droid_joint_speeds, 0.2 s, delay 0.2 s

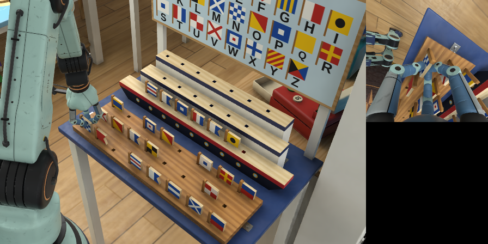R joints -38 21 127 -19 20 55, 293 250 818, 7 5 -100, 100 0 7, 3, tips 0 -12 145, 5 6 143, -6 6 143. Torso joints 214. Base. Camera -236 -592 1733, 55 47 -69, 67 -74 2

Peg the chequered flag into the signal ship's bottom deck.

[-0.01, -0.16, 0.02, 0.11, 0.13, -0.11, 0.98, 0.000, 0.000, 0.000, 0.006, -0.001, 0.000, -0.008, -0.006, 0.004, 0.000, 0.000, 0.000, 0.00]
